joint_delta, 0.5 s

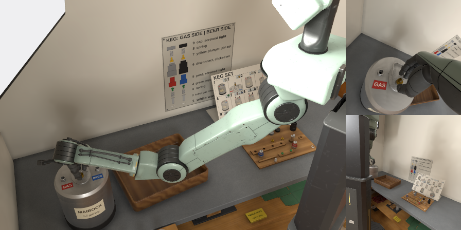R joints -39 45 61 -38 -102 79, 681 332 1043, 0 0 -100, 65 -76 0, 28, tips 18 33 149, 31 80 150, 8 79 149, -13 48 78. Torso joints 761. Base. Camera -234 819 2115, 51 -58 -64, -76 -64 -3

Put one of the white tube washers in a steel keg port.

R500504520497480484499t500500500i500499500m500501500r500500502 B500500500
